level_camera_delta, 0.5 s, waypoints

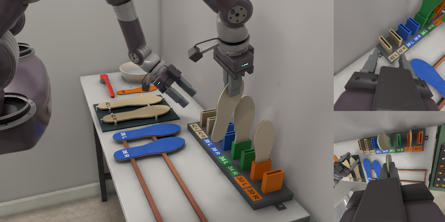R 162 322 746, 13 94 32, 40 24 -88, 9. L 74 474 1024, 74 63 -24, -44 17 -88, 60. Base. Camera 598, 0 46 89, 100 0 0

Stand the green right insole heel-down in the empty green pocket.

R520500506494503496491 L508500520502492499500 B500500500
